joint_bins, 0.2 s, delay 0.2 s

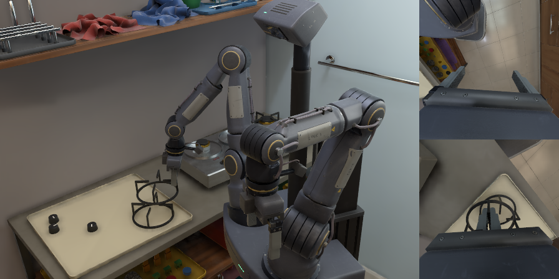R joints 71 -5 36 132 -20 36 -1, 273 -373 934, 11 -3 -99, 34 94 1, 6. L joints 38 -31 21 108 -8 94 -20, 218 306 1168, 0 0 -100, 0 100 0, 110. Torso joints 510. Base. Camera 531 1015 1781, -25 -86 -44, -95 30 -5

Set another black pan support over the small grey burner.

133 115 94 122 148 142 90 0 128 128 128 128 128 128 128 255 128 128 128 128
